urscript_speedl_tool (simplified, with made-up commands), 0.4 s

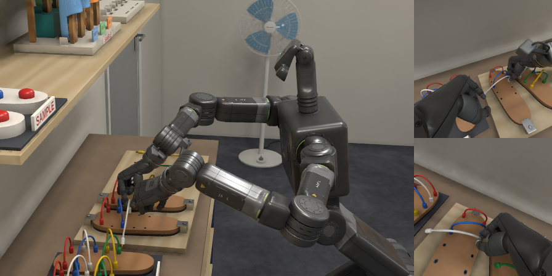R -207 837 1572, -4 97 -24, -98 0 17, 0, tips 15 37 125, 16 54 126, 6 43 74, -10 40 66, -22 39 60. L -124 760 1411, 5 88 47, 99 0 -10, 9, tips 15 -29 124, 15 -64 126, 6 -43 74, -10 -40 66, -21 -39 59. Base. Camera 911, 1 37 93, 100 -3 0

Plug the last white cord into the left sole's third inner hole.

right: speedl(in_tool([-0.018, -0.001, 0.033, 0.00, 0.00, 0.00]), a=5)
right: rq_move(254)
right: set_thumb([0.003, 0.020, -0.007])
right: set_index([0.003, -0.015, -0.006])
right: set_middle([0.000, 0.000, -0.003])
right: set_ring([0.000, 0.003, -0.003])
right: set_little([0.002, 0.001, -0.006])
left: speedl(in_tool([0.000, 0.001, 0.000, 0.00, 0.00, 0.00]), a=5)
left: rq_move(229)
left: set_thumb([0.000, 0.000, 0.000])
left: set_index([0.000, 0.000, 0.000])
left: set_middle([0.000, 0.000, 0.000])
left: set_ring([0.000, 0.000, 0.000])
left: set_little([0.000, 0.000, 0.000])
set_base([0.000, 0.000, 0.000])
